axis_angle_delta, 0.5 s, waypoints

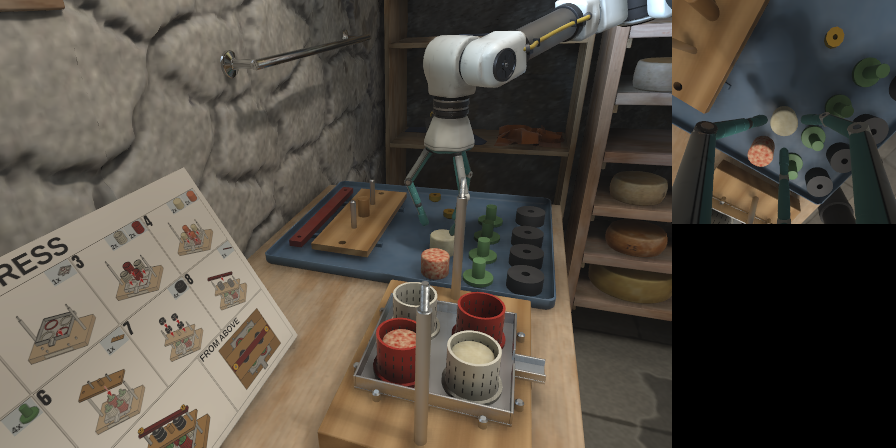R 498 -339 74, 0 0 -100, -100 -2 0, 59, tips 0 -35 200, 31 18 199, -31 18 199. Base. Camera 432 450 453, 31 -85 -43, -95 -31 -6

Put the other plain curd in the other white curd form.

position: 0.1 -0.2 -3.1; rotation: -0.24 0.97 -0.02 0.5; gripper: 5.1; thumb: 0.0 0.6 0.0; index: -0.4 -0.2 0.0; middle: 0.4 -0.2 0.0
base: 0.0 0.0 0.0
